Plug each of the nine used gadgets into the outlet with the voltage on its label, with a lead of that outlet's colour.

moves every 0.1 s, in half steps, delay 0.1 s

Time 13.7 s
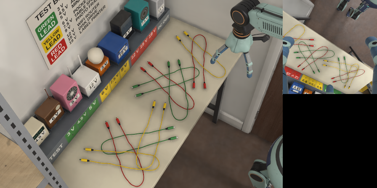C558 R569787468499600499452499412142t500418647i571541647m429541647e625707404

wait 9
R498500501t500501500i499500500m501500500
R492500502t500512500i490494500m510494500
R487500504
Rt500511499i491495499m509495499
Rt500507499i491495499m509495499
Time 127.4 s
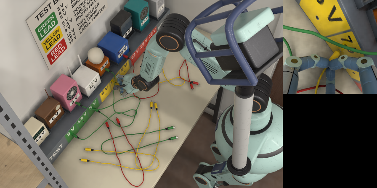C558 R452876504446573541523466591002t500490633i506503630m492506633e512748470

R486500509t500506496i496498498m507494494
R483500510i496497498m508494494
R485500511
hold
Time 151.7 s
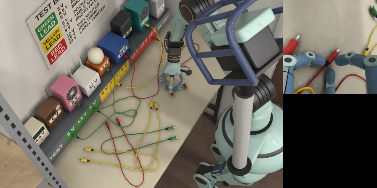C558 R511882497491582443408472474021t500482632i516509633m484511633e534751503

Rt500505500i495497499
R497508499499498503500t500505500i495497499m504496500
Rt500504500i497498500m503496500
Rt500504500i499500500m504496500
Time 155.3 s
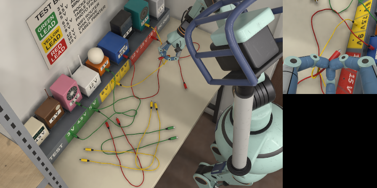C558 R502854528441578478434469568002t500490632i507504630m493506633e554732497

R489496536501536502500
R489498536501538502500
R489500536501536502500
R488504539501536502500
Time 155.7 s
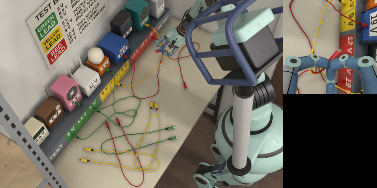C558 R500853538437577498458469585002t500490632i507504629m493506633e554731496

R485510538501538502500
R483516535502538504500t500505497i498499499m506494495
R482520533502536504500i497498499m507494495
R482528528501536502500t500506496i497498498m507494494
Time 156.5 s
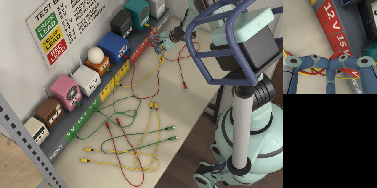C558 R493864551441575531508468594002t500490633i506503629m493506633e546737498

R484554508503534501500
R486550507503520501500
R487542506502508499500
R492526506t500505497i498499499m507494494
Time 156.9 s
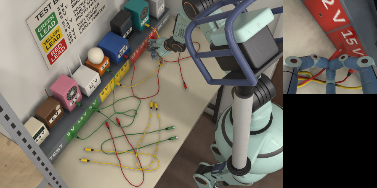C558 R490875553448575542526467591002t500490633i506503629m493506633e537746500

Rt500504497i499500500m505495495
hold
hold
R494498501501500502500
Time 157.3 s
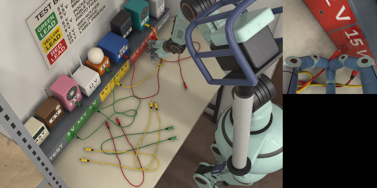C558 R489877554449575543527467590002t500490633i506503629m493506633e536749502

R487496502
R487500506
R489502510
R491500509
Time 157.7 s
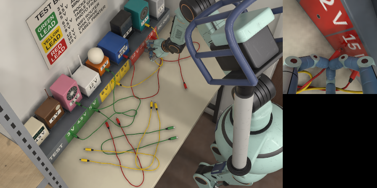C558 R487877555448574543527467590002t500490633i506503629m493506633e535749501

R492494506
R490494507
R488496508t500505497i498499499m507494495
R485498510t500506497i497499499m508494494
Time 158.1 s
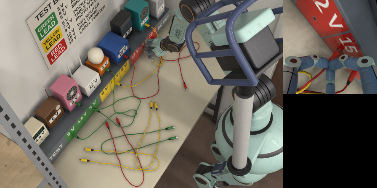C558 R486876556449574543527467590002t500490632i506503629m492506633e535749501

R485498510
R487498511i497499499
R493500508
R501500502
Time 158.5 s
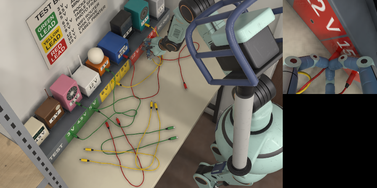C558 R484876556449574543527467590002t500489633i506503629m491505633e534750501

R505500497
R507500497500502500500
Rt500505497i499499500m507495495
Ri498499499m507494495
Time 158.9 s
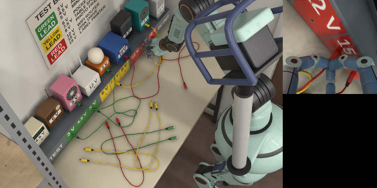C558 R485876556449574543528467590001t500490633i506503630m492506634e534749501

Rt500506496m508493494
Ri497498498
Rt500502497i500500499m504496495
Rt500496499i506504501m496500497
Rt500491499i510506502m491503498
Rt500491500m490503499
Rm493503501
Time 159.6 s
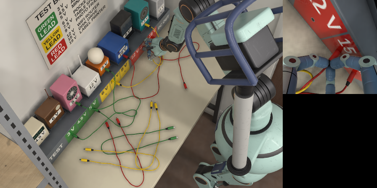C558 R485876556449574543528467590009t500487632i510506631m490506632e534749501

hold
hold
hold
R504500498
R505498497
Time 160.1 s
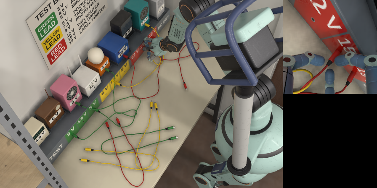C558 R485876556449574543528467590022t500481632i516509632m483509632e534749501

R506492495
R510484493
R517472490
R524462484500498500500
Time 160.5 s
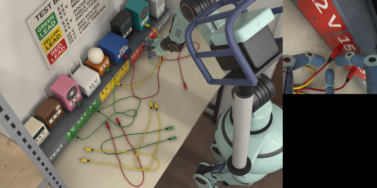C558 R487874555449574543528467590022t500481632i516509632m483509632e536747500

R527462478500492500500
R532468474499484498500
R533474476499474498500
R529480477497466499500
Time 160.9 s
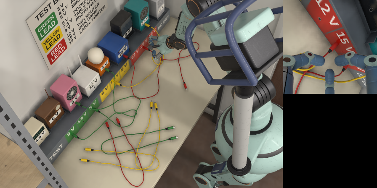C558 R494866549446574539520466592022t500481632i516509632m483509632e543738497

R527486478497462499500
R525490479498462496500
R525492479498462496500
R524494480499462498500
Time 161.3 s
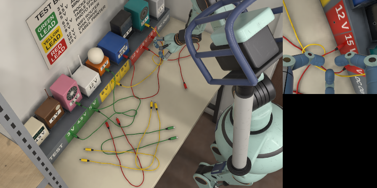C558 R499863545439575524496467594022t500481632i516509632m483509632e549735498

R524494480499462498500
R524496480497464499500
R524498480499462498500
R522500481498462496500
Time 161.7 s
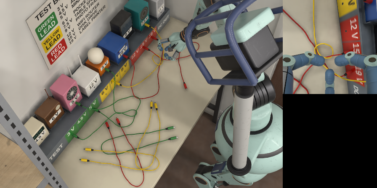C558 R504861540435576506470467590022t500481632i516509632m483509632e553735500

R522500481498462496500
R520500482499462498500
R519500480499462498500
R519502480501462497500
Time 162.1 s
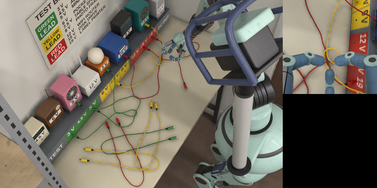C558 R509861534438577485442468575022t500481632i516509632m483509632e556736503

R519502480501462497500
R520502482501462497500
R520500482501462497500
R519500480499464498500
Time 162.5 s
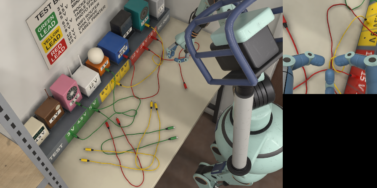C558 R513862530445579472425469558022t500481632i516509632m483509632e557738504

R519502480499464498500
R520502477501462497500
R518502478501462497500
R519504480501462497500
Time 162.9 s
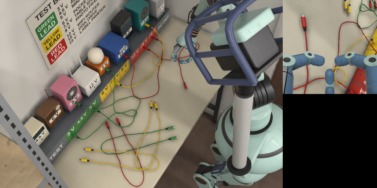C558 R518862525456579458411469535022t500481632i516509632m483509632e556739505

R521506479502462499500
R520508477502462499500
R519510475502462499500
R517514476502464499500
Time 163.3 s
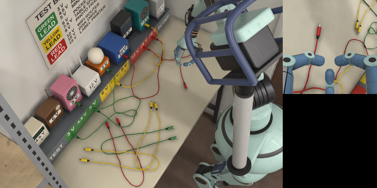C558 R523863520471580448405470507022t500481632i516509632m483509632e554740505

R516522479501462497500
R511528481501464497500
R505536487502470499500
R502540490502478499500
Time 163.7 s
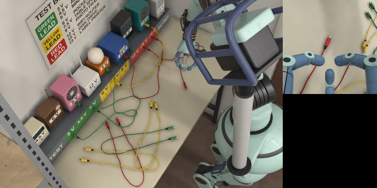C558 R527868515486581443406471481022t500481632i516509632m483509632e550743506

R500526496502488499500
hold
hold
hold
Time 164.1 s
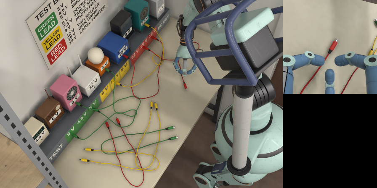C558 R527873513493582443409471470022t500481632i516509632m483509632e547747508

R498510486
R494520469
R494524463
R494524465
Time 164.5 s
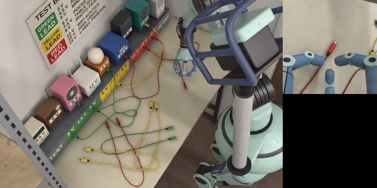C558 R526875510493582443409471470022t500481632i516509632m483509632e545748507

R495526480
R499528494
R500524500
R500514500
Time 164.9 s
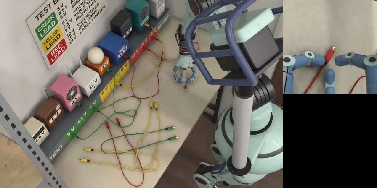C558 R526881505493582443409472470022t500481632i516509632m483509632e543751508

R499510498t500505500i496498500m503498500
Rt500505501m503497501
R499508498498500501500
Rt500504500i496498500m503496500
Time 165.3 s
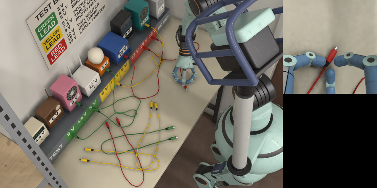C558 R526882506493582444409472470017t500484632i514508632m486510632e543751508

Rt500504500i496498500m504496500
Rt500504500i496498500
Rt500499500i500499500m504496500
Rm504496500
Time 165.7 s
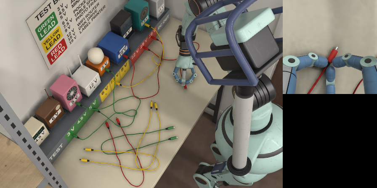C558 R526882506493582444409472471010t500487633i511508633m490507633e543751509

Rt500501500m500499500
Rt500503499i497498498m501498498
Rt500505498i495497497m503497496
R499496498
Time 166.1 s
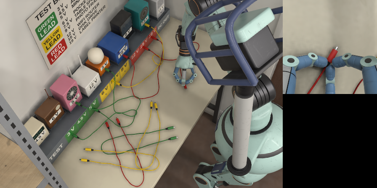C558 R526882506493582443409472471008t500486633i511507632m492506633e543751509

R499486498
R499476498t500504498i496497498m504497496
R500470500t500502499i499499500m503497498
R500466500m502498498
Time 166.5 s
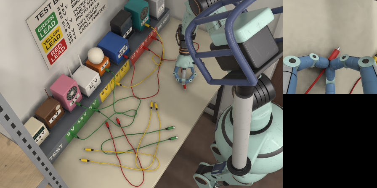C558 R526880505493582443409471471003t500489632i507504630m493505632e543749507

R500464500t500503499m503497498
R500476500t500502499
Rt500503499
Rt500503498i498499499m504496497
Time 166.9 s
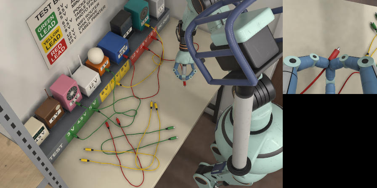C558 R525873505492582443409471471003t500489632i507504630m493505632e545744504

Rt500502499i499500500m503497498
R501500502
R502486514499510498500t500503498i499499500m504497497
R504466531497524499500t500504498i498499499m505496496
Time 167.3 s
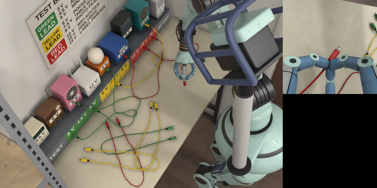C558 R526872506492582443408471472002t500489632i507504630m493505633e546744504

R504458540497534499500t500503498m504496497
R505460544497536499500t500504498m505496496
R505462547497536499500
R504466545497536499500
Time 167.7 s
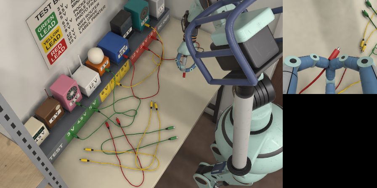C558 R526864515479581445404472496002t500489632i507504630m493506633e553739504

R502472546497536499500i497499499
R502476546497536499500
R503480547497536499500
R500484547497536499500
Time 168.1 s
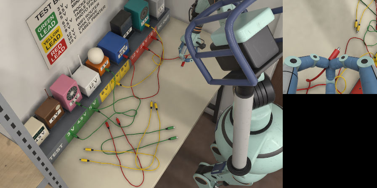C558 R526858524467580450406473519002t500490633i506504630m493506633e558738505

R498488547496536500500
R500492547496536502500
R500494547498536501500
R501494548498538501500
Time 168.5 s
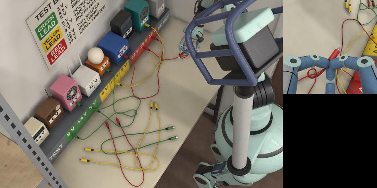C558 R526855534455579459414474545002t500490633i506504631m493506633e562738506

R498494547498536501500
R498494547498536501500
R499494545498536501500
R499494545498538501500
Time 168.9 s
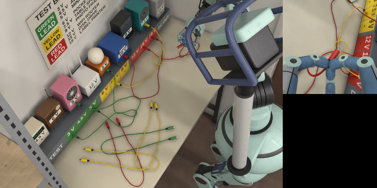C558 R525854545445578471430475567002t500490633i506504631m493506633e565738508

R499494545498536501500
R497496546498536501500
R497496546497536504500
R498494547499538503500
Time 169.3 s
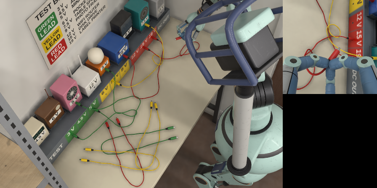C558 R525853556438577486451476584002t500490633i506504631m493506633e567738508

R498494547499536503500
R498494547499536503500t500505497i497498498m506495495
R496494548499538503500t500504498m506496496
R496494548499536503500t500505497m506495495
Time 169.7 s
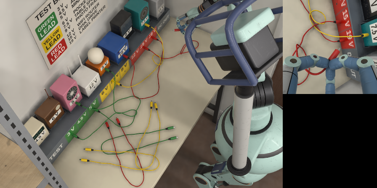C558 R525851567435576502477477595002t500490633i506504630m493506633e568738509

R495496551499536503500i496498498m507495495
R492498553499536503500
R486502553501538502500
R480508552501538502500t500506496i495498497m508494494
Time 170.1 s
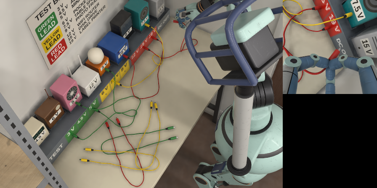C558 R523850580437575521507479597001t500490633i506503631m492506633e566739509

R472516549499536503500
R466524545501536502500
R462528536501526502500
R466528525
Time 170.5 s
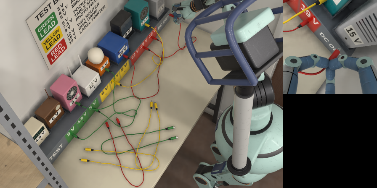C558 R517854591444574536533480592001t500490633i506503631m492506633e560744511

R478518515
R491506504t500505497i497498498m507495495
Rm506495495
R500500500
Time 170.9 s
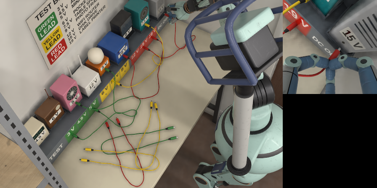C558 R513858594444574538535480591001t500490633i506503631m492506633e559747513

Ri497499498
R493496503502496499500
R486490507503492501500
R485494510503492501500
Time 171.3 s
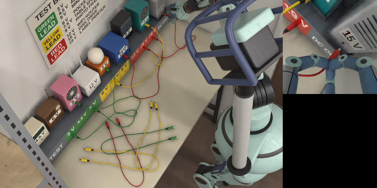C558 R513857594444574538534479592001t500490633i506503631m492506633e559747513

R489502510
R491502509
R490498507
R490496507
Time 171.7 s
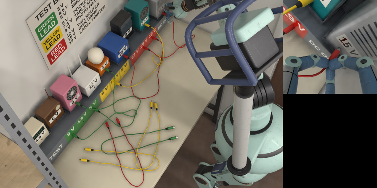C558 R510857596442573536530478593001t500490633i506503631m492506633e558749514

R486498509500500500500i496498498m508495495
R483500510t500506496i496498497m508494494
R481500511i496498497m509494494
R483500510
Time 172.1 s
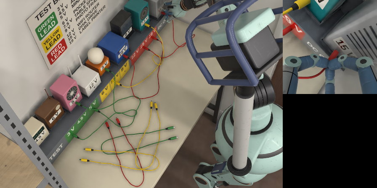C558 R508856597442573536530478593001t500489633i505503630m492505633e557750514

hold
R495500503m510495493
R503500496
R505500496
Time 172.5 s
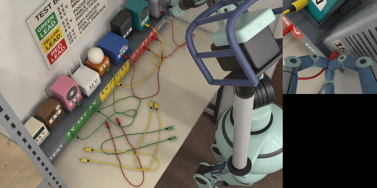C558 R507856598442573536530478593001t500489633i505502630m491505634e557750514

Ri496498498m509495494
Rt500505497i498499499m507495495
hold
hold
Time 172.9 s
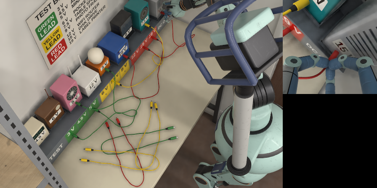C558 R508856597442573536530478593001t500490633i506503631m492506634e557749514

R502500499t500503497i499500499m505496495
Rt500497498i505503501m498500497
Rt500492500i510506502m493503499
Rt500491500i510506502m491504499
Rm492504501
hold
